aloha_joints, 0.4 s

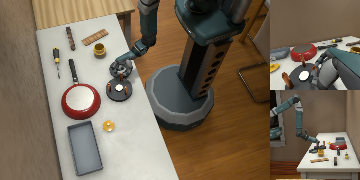R joints -11 52 133 -62 62, 535 127 71, 41 62 -67, 83 -56 -1, 2, tips 17 34 107, 18 58 109, 7 45 63. Torso joints 755. Base. Camera 793 875 1293, -21 -46 -87, -92 39 2
[-0.187, 0.910, 2.324, -1.091, 1.088, 0.02, 0.017, 0.034, 0.107, 0.018, 0.058, 0.109, 0.007, 0.045, 0.063, 0.755, 0.000, 0.000, 0.000]

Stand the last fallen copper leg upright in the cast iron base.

[-0.187, 0.910, 2.324, -1.089, 1.088, 0.05, 0.017, 0.031, 0.107, 0.018, 0.061, 0.109, 0.007, 0.045, 0.063, 0.755, 0.000, 0.000, 0.000]
